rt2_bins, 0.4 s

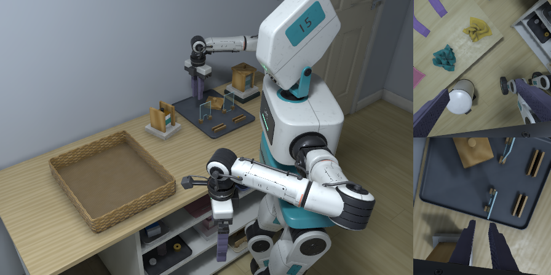R 342 -552 162, 1 0 -100, -67 75 -1, 26. L 345 397 292, 0 0 -100, 0 -100 0, 128. Base. Camera 452 1139 1196, -7 -79 -60, -100 8 2

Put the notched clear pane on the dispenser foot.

0 100 121 115 128 128 103 204 128 128 128 128 128 128 0 128 128 128
